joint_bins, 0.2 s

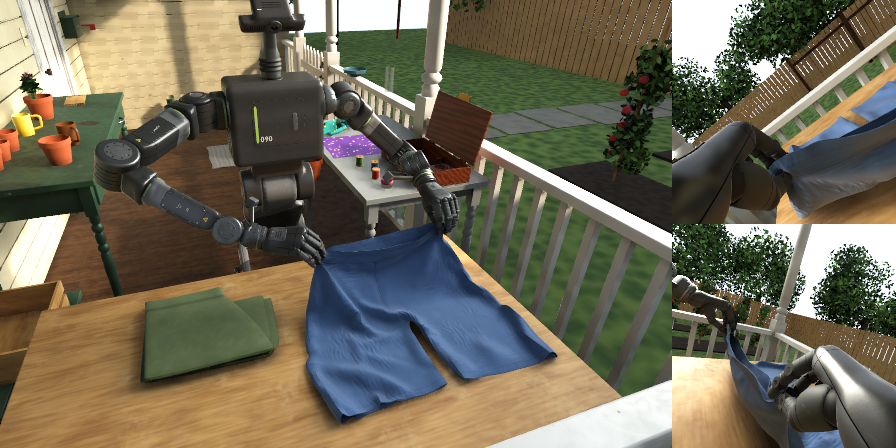R joints 83 42 -113 99 42 15 57, 464 -1 155, 0 68 -73, 56 61 57, 0, tips 15 53 119, 28 55 125, 2 58 126, -13 51 122, -28 52 109. L joints -7 47 4 126 19 -47 32, 464 345 156, 51 0 -86, -86 0 -51, 0, tips 15 -49 121, 23 -58 127, 5 -58 125, -13 -50 122, -28 -52 109. Torso joints 330. Base. Camera 1336 -246 756, -82 28 -50, 32 95 0

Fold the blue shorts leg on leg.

126 128 121 135 114 125 116 0 128 128 128 128 128 128 128 128 128 128 128 128 128 128 128 108 126 134 132 126 132 128 0 128 128 128 128 128 128 128 128 128 128 128 128 128 128 128 128 128 128 128
